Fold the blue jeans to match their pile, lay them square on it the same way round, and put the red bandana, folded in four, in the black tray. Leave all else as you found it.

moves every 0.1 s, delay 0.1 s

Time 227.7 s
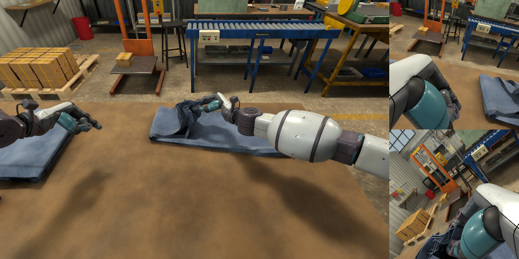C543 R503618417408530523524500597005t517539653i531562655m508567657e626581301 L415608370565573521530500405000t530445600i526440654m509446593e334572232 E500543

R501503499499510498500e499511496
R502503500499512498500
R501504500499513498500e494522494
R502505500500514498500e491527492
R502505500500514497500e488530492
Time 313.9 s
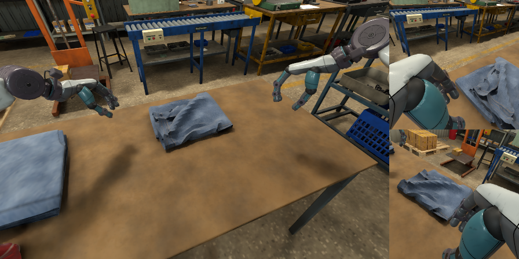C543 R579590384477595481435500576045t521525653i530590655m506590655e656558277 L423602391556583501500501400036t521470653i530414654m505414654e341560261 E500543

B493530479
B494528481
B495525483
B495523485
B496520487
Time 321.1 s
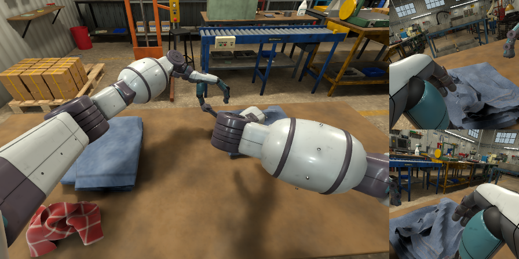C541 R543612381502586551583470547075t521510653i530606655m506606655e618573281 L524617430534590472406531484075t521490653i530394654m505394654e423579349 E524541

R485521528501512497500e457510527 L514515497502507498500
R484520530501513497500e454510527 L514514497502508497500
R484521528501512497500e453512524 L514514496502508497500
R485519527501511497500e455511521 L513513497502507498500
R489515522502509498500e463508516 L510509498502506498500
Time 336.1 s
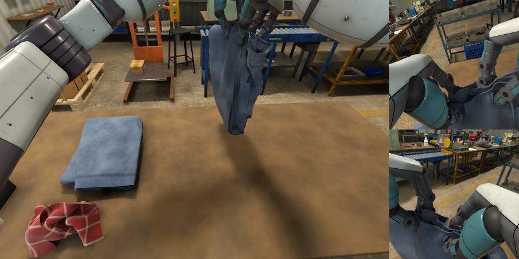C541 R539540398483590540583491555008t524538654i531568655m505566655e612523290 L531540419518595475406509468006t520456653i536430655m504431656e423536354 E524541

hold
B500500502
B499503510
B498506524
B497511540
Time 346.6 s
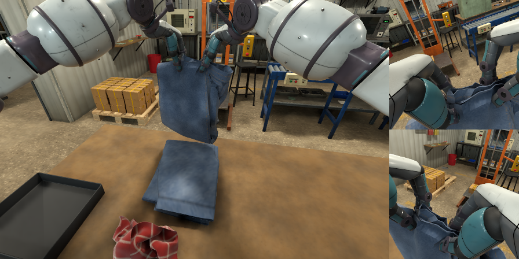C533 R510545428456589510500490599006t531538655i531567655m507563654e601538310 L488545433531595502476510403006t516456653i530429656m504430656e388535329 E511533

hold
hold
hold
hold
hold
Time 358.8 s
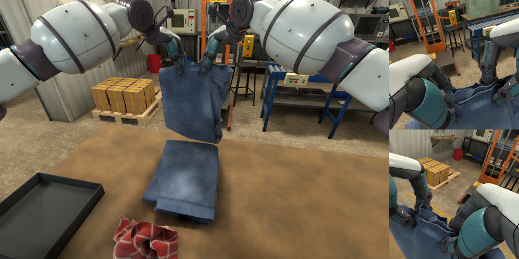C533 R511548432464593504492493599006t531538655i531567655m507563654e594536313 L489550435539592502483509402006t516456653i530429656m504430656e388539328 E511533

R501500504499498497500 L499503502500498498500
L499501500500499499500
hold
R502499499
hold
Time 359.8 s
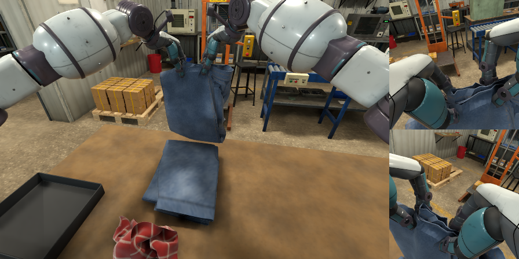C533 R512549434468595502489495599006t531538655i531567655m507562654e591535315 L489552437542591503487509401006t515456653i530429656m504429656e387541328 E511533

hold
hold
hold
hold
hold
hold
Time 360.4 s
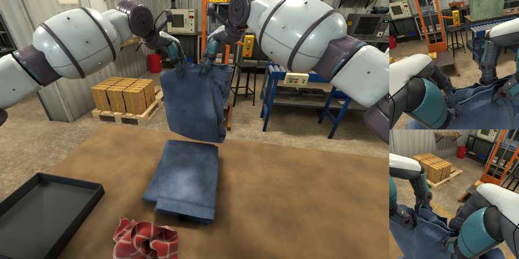C533 R512549434468595502489495599006t531538655i531567655m507562654e591535315 L489552437542591503487509401006t515456653i530429656m504429656e387541328 E511533

hold
hold
hold
hold
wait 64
R498503500501500500500 L495503500
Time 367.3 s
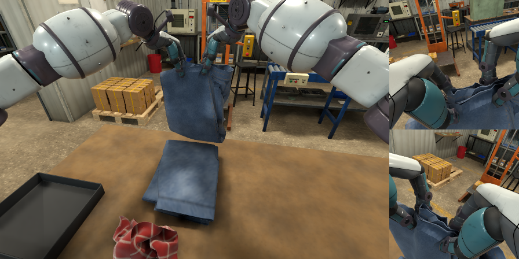C533 R512549434468595501489495599006t531538655i531567656m507563654e591535315 L489552437542591503487509401006t515456653i530429656m504429656e387541328 E511533

R494508501 L492509501501500500500
R492514502502500500500 L489515502
R491516501503500501500 L489517500502500501500e490507494
R494517493504500501500 L491518493504501501500e484508490
R497516483505501501500 L494516485505502500500e479507487
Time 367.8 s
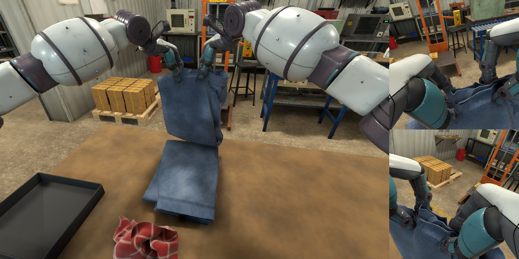C533 R508556435467594505489491599006t531538655i531567656m507563654e591538315 L486558437542591505487511401006t515456653i530429656m504429656e385544327 E511533

R498514474506502502500e531513487 L495514477505502500500e476510485
R496512470506502502500 L494512473506502500500e474509482
R496510470506502501500 L494511473506503500500
R495511471505502501500 L494511474505503500500
R496510472505502501500 L494510475505503499500
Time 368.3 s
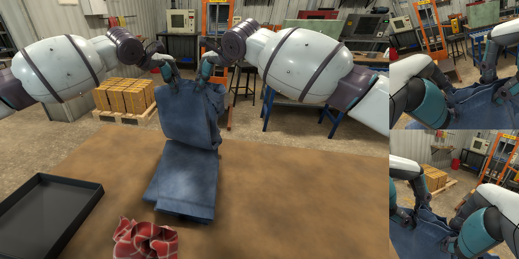C533 R506563423466593516493481598006t531539655i531568656m507563654e604545309 L483565426542590512483521404006t516456653i530429656m504430656e373548319 E511533

R497511472505502501500 L495511474505503499500
R497510472505502501500e520511487 L496511474505503500500
R497511472505502502500e518511488 L496511474505503500500t510461483
R497512472505502501500e517511488 L495512475505502500500
R497514473504501501500 L495515475504502500500i499528487
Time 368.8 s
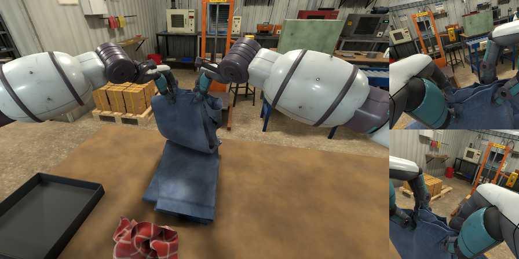C533 R504569410464590525497472596006t531539655i531568656m507563655e614551303 L481571414543588519480530407006t516455653i530429656m504430656e363552311 E511533

R497514474504501501500 L496515476504502500500
R496515475504501501500 L495516476503502500500
R496516475504501501500 L495517476504502500500
R497516475504501501500 L496517476504502500500
R497518476504501501500e508516490 L496518477504502499500e486504482
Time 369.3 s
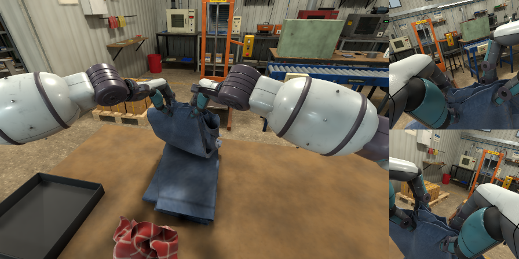C533 R502577398464587533500465594006t531539655i531568656m507563655e620560298 L479579403544587524477536410006t516455653i529429656m503430656e355556302 E511533

R497518476504501501500 L496518478504502499500
R497518477504501501500t496544481 L496519478504501500500
R497519477503501500500 L496520478503501500500
R497518478503501500500 L496519479503501500500
R497519479503501501500e504518491 L497520479503502500500
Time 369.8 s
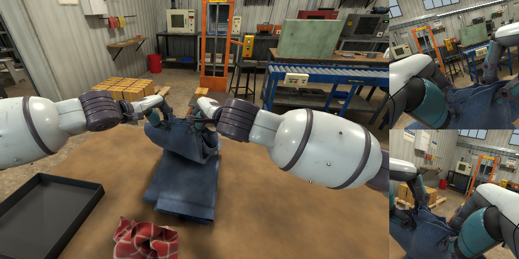C533 R500587387464585539502459591006t531539655i531568656m507563655e623570293 L478588392545585529476542413006t516455653i529429656m503430656e349559293 E511533

R498520479503501501500e505519490 L497521480503502500500
R498520479504501501500e504520489 L497520481503501500500
R497520480503501501500e502520490 L497519482503501500500
R498518483503501501500e501518490 L497518484503501500500
R498515487e501515492 L498516486502501500500
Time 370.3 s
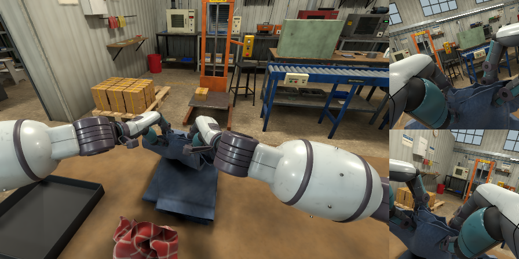C533 R499597377463582544505454589006t531539655i531568656m507564655e625580288 L476598383545583532474547416006t517455653i529429656m503430656e345562286 E511533

R499511490502500500500e501511494 L498511490
R500506494e501506497 L499506494
Re501502498 L500502498
hold
hold
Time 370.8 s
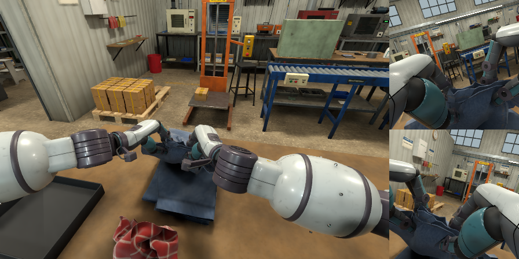C533 R498601374463581546505452588006t531539655i531568656m507564655e625585285 L476602380545583533474548416006t517455653i529429656m503430656e343563283 E511533

hold
L500499499501500500500
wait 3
L499500500
hold
R500499499
R500501496501501500500 L500502497501501500500
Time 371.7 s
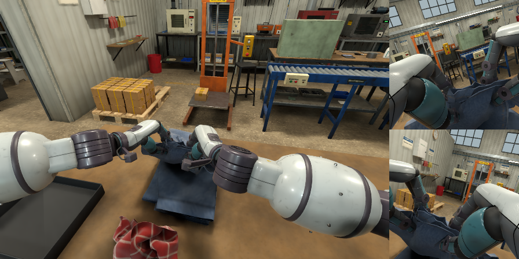C533 R498601374463581546505452588006t531539655i531568656m507564655e625585285 L476602380545583534474548416006t517455653i529429656m503430656e343564283 E511533

R500505493 L500505495
R500509489501502501500 L499509491502502500500
R499511487502502501500 L499511489502502500500
R498514484503502501500e499515492 L499513487502502500500
R498515484503502501500 L499514487503502500500
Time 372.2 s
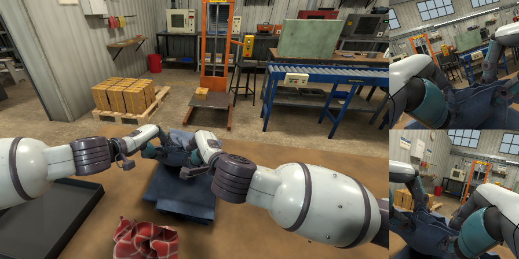C533 R498605370463580548507451587006t531539655i531568656m507564655e625590283 L475605377545582534472550418006t517455653i529429656m503430656e342564281 E511533

R499516484502503501500 L499515486503503500500
R499516484502503501500 L499516486503503500500
R498516483503503500500 L499516486502502500500
R498517483503502500500e497517490 L499517486502502500500
R498516484503502500500e498515491 L499517487502502500500
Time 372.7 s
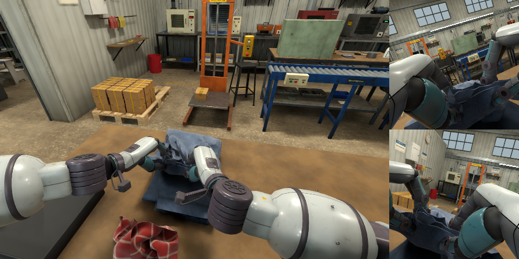C533 R497613363464577553512448584006t531539655i531568656m507564655e624599278 L475613370546581536468553421006t517455653i529429656m503430656e341567277 E511533

R498517484502502500500e497515491 L499517487502503499500e497503493
R498517485501503500500e496516491 L500517487502503499500e498503493
R498517485501502500500e496515491 L499517487
R499516485501502500500e497514491 L499517488501502499500
R499516486501502500500e497513491 L500516489501502499500
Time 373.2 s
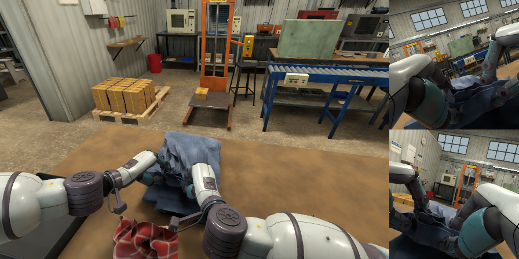C533 R496621356466575557515445582007t530539655i531568656m507565655e622606274 L475622364548580537466555424006t517455653i529429656m503430656e339569273 E511533

R499512489501502500500e496510493 L500512491501502499500
R499510491 L500510493
R499505494 L500506496
hold
L500501500500501500500
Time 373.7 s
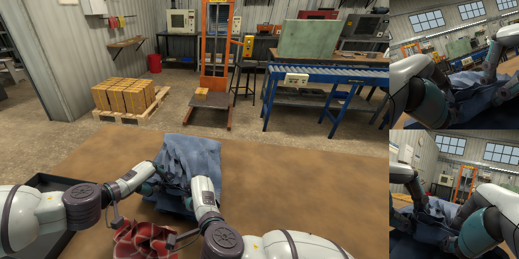C533 R496627351467574559517444581007t530540655i531568656m507566656e621611270 L474627360550579536465557426006t517455653i529429656m504430656e339571270 E511533

R500500498 L500501500
hold
hold
R500500498500499500500 L500500498500498500500
R499500498500498500500 L499500496500497500500
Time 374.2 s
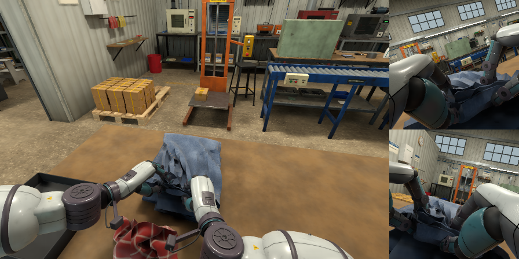C533 R496627351467574559517443581007t530540655i531568656m507566656e621611270 L474627360550579536464557426006t517455653i529429656m504430656e339571270 E511533

R499500498500496500500 L499500494500495500500
R499499499499495500500 L499500493500494500500
R500499499499494500500 L498500491500493500500
R499499499499494500500 L498500490500492500500
R499500499500494500500 L497500489500491500500
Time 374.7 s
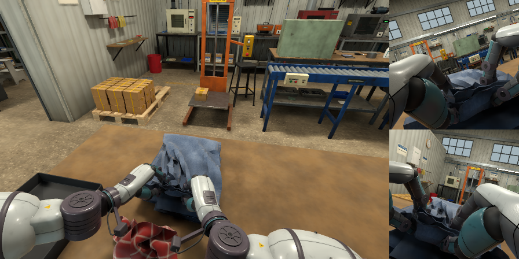C533 R495627351463575556510444582007t530540655i531568656m507565655e624609269 L473627357546579541472557423006t517455653i529429656m503429656e338572269 E511533

R499500500500494500500e509490499 L498500489500491500500
R500500501500494500500 L497500490500492500500
R500500501500494500500 L498500490500493500500
R499501500500495500500 L497500492499494500500
R499501500500497500500 L498500493499496500500
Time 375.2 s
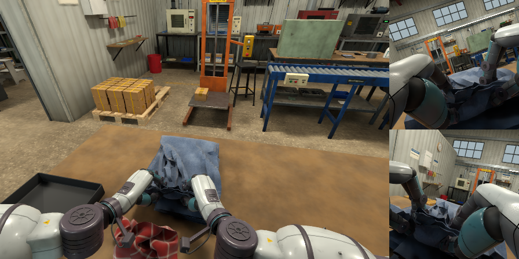C533 R495627350458575552502444583006t531539655i531568656m507564655e628605269 L472628353540578547483557420006t516455653i529429656m503429656e339575269 E511533

R500500501
L498500497500499500500
hold
R500501501
R500501501500500500500
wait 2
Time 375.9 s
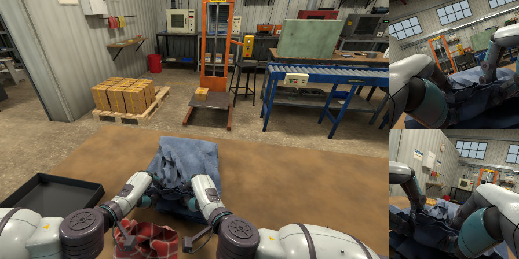C533 R494627350457575551500444583006t531539655i531568656m507564655e629604268 L472628352539578548485557419006t516455653i529429656m503429656e339576269 E511533

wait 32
L500500500500500500500
hold
hold
hold
hold
Rt495536485i498478490m499492495 Lt509469487i500522490m503513493
Rt492514494i498498496m499507498 L498500498t507491496i500504496m502498497
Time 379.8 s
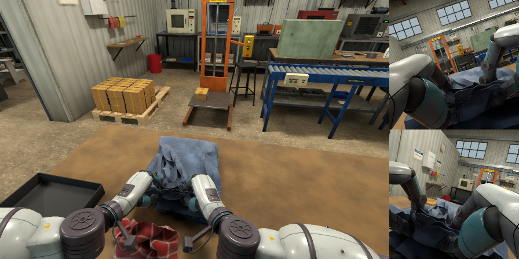C533 R495627351457575551500444583006t531539655i531568656m507564655e629604268 L472628353539578549485558420006t516455653i529429656m503429656e339577269 E511533

Rt491492498i498519500m499517499 L498500498499500501500t505512500i500485499m502485498
Rt491488499i495521499m500523500 Lt505518500i498483499m501485498
Rt492485499i497519499m500521500 L500499500t504520501i499484499m501484499
Rt495488499i499510498m500512500 Lt502515500i499490499m500492500
R500500500t496493499i500502500m500503500 Lt500504500i500497500m500498500
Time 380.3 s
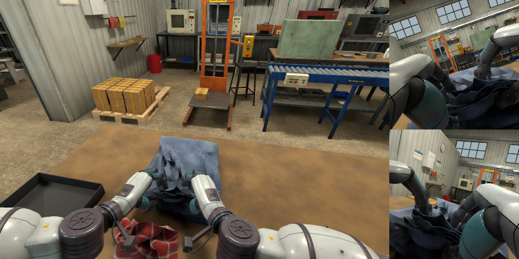C533 R495628351457575551500444583043t521526653i529590654m506589654e629604269 L472628352539579548485557419042t522473653i530411654m506411654e339576269 E511533

Lt499499500i500501500
Rt499499500 Lt499493500i500499500m500499500
Rt501505500i500499500 Lt500488499i500503500m500501500
Rt503515499i500494499m500497499 L500500501t501483497i500506499m500503499
Rt503524496i500488497m500494498 Lt501485497i500508499m500504499
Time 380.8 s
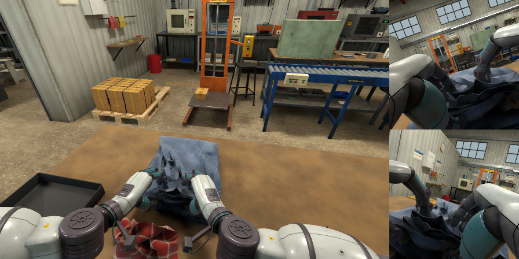C533 R495628351457575551500444583046t520524652i530590655m506590654e629604269 L472628352539579548485557419038t522468653i530410654m506410654e339576269 E511533

Rt503524495i500487497m500493498 L500500502t499508501i500500501m500500501
Rt500492502i500505501m500502501 Lt499516502
Rt499482504i500510503 Lt499519503m500498501
Rt499479504i500511502 L500499501t500508501
Rt500487501i500504500 Lt500500501
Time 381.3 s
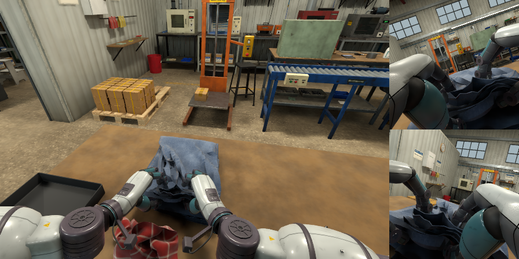C533 R495628351457575551500444583040t521528653i530588655m506589654e629604268 L472628353539579548485557419045t521476653i530412655m506411655e339576269 E511533

R500499500i500500499 L501500501t500496500
R500500500t500496500i500499500
Rt500498500i500499500
Rt499500500
Rt499502500
Rt499503500
Rt499504500
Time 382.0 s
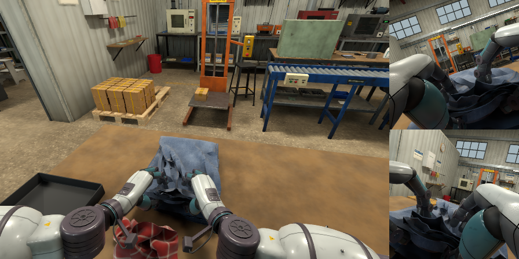C533 R495627351457575551500444583048t521521654i530589654m506589654e629604269 L472627353539579548485557419042t521474654i530411655m506411654e340576269 E511533

Rt500504500
Rt500504500
hold
Rt500503499
hold
Rt500502499
hold
R500499499 L500498500
R500495495t500501500 L500494498498499500500
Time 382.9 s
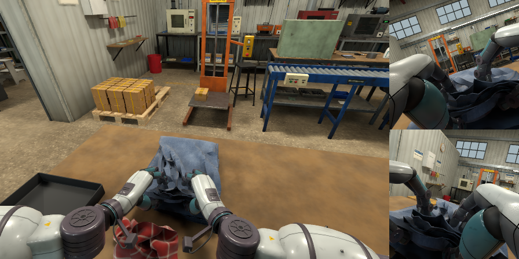C533 R495627351457575551500444583042t521527653i530589654m506589654e629604268 L472627353539579548485557419042t521474654i530411655m506411654e340576269 E511533

R501490490499500500500 L498489496495499500500
R502484485498499500500 L496484495493500501500
R504480482497499501500e510487500 L494480495492502501500
R508476482495500501500e512481501 L490476496490505501500
R512474484493500500500t500499500e514476502 L485474498489508500500
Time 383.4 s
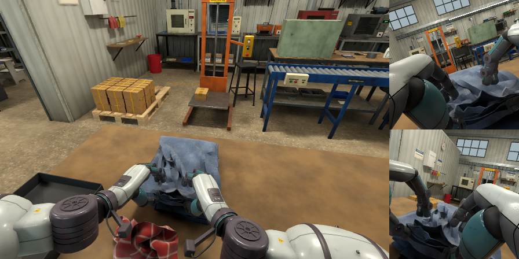C533 R496620344456576548500446584041t521528653i530589654m506589654e631601268 L470621351538584539484548414042t521473654i530411655m506411654e338570269 E511533

R516473487492500499500e516471501 L480473501488509500500
R518476489491499499500e519469499 L478476503488510499500
R521478493491499500500e521466495 L478477505490509499500
R523480496491498500500 L478480506491507499500
R525480498491497499500 L479481507492506499500
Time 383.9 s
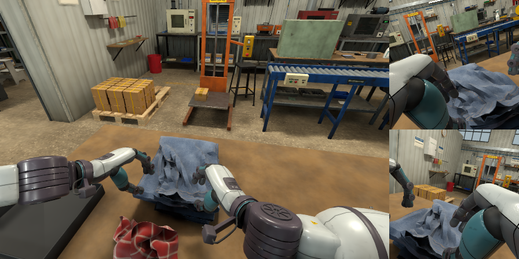C533 R505609338456582537499459591042t521527653i530589654m506589654e640588267 L461609350543589517470532410042t521473654i530411655m506411654e332551261 E511533

R527482497491497499500 L478483507492506498500
R529483497492497500500 L478484507492506498500
R530484498492497500500e523465478 L477484508492506499500
R531485498492497500500e522464476 L477485508492507499500
R532486499492497499500 L477488508492507499500
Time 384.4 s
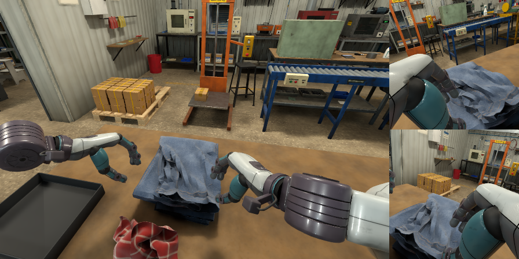C533 R518600336455586523494472596042t521527653i530589654m506589654e652571258 L449600353545589500462520410042t521473654i530411655m506411654e329543254 E511533

R532489499492497499500 L478489508492506498500
R530492500492498500500 L481492507493505499500
R525494500494498500500 L484494506495504499500
R518496501496499500500 L489497505496503499500
R509498500 L494499502
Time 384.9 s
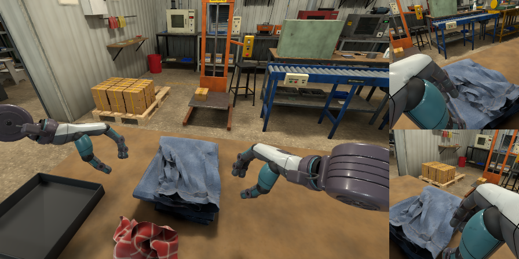C533 R533596335455589511490483598042t521527653i530589654m506589654e660558246 L439596356547587487454511412042t521473654i530411655m506411654e329542253 E511533

L498500501499501500500
R500500500
hold
hold
L504500499500502501500t500502500i500497500m500498500
L510500498501504502500
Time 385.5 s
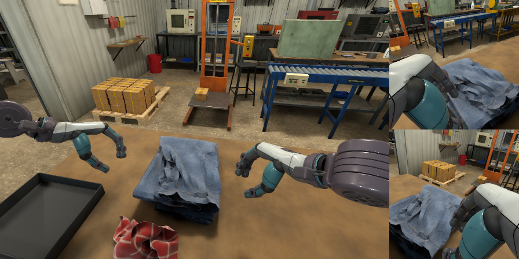C533 R534596335455589510490484598042t521527653i530589654m506589654e661557244 L439596357547587485453510413042t521473654i530411655m506411654e329542254 E511533

L518500498502508503500i500498500
L524501497503511504500
L529502496504513505500
L531503496504514506500
L531503496504514506500
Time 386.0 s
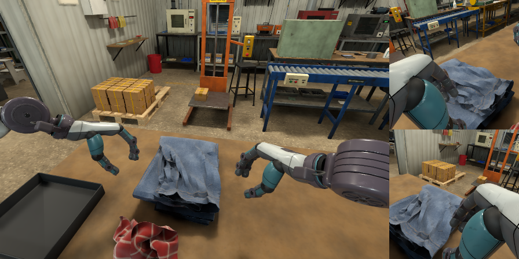C533 R534596335455589510490484598042t521527653i530589654m506589654e661557244 L449596355538591482438510422046t521475654i530409655m506409655e332549262 E511533

L530504496504514506500
L529505496504514506500e516518531
L528506496504515506500e517516531
L527506496504515506500e518515531
L526507496504515506500
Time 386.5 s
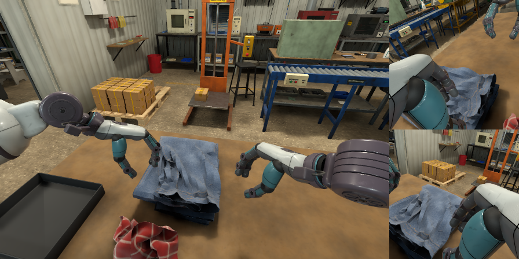C533 R534596335455589510490484598042t521527653i530589654m506589654e661557244 L463599353523596481419507441046t521475654i530409655m506409655e339559278 E511533

L526508496504514505500
L526508496505514504500
L526510496506515504500
L526511497507515504500
L525514497506514504500
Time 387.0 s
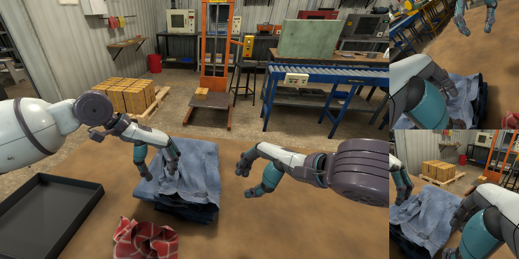C533 R534595335455589510490484598042t521527653i530589654m506589654e661557244 L476603351510598485407504464046t521475654i530409655m506409655e349566292 E511533

L522516498506514504500
L518518498506514503500
L513520498506514503500
L508525497504509502500e509508506
L505529498502504501500e504508501
